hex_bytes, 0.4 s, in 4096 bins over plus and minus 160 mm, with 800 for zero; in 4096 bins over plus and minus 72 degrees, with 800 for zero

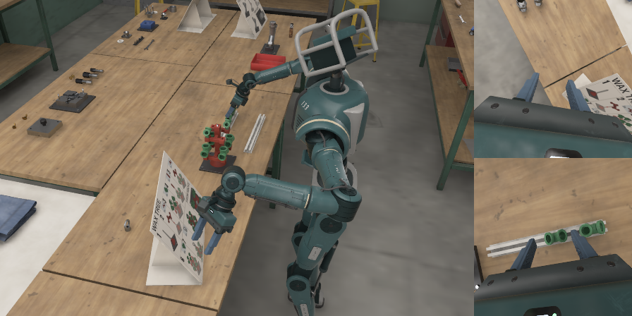R -22 1197 2002, -45 89 12, 27 1 96, 69. L -86 948 875, -41 86 -30, -60 -1 80, 54. Base. Camera 1283, 1 60 80, 100 -1 0

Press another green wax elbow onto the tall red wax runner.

80081B8198008008005FF800800800800800800818800800800
